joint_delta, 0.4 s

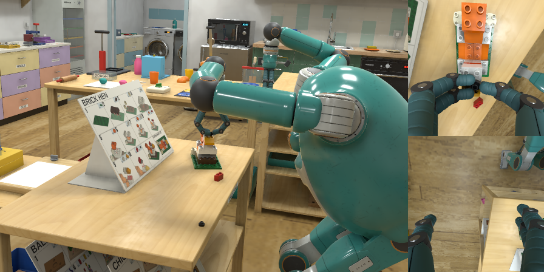R joints 129 145 -72 130 117 -108 -72, 248 -461 944, 0 1 -100, 0 100 1, 126, tips 0 -75 146, 12 74 147, -12 74 147. L joints 125 21 -69 87 -88 96 -73, 432 -130 833, 0 -2 -100, -97 -24 0, 6, tips 0 14 130, 12 -10 130, -12 -10 130. Torso joints 309. Base. Camera 286 1335 1251, 11 -95 -28, -99 -13 5

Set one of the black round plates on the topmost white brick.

L500498499497499499499496t500498500i500503499m500501499 B500500500
